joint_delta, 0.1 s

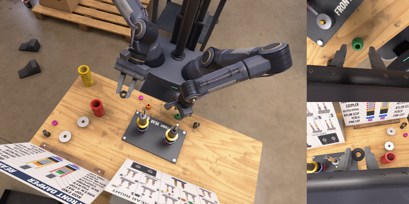R joints 5 16 52 97 -64 66 63, 503 -89 302, 69 -4 -73, -6 -100 0, 29. L joints 22 29 49 118 -46 61 5, 370 135 51, 0 0 -100, -76 -65 0, 48. Torso joints 374. Base. Camera 799 99 916, -45 -11 -89, -39 92 8

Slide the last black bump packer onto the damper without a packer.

R452562515472470497478489 L500501499501499499501500 T501 B500500500
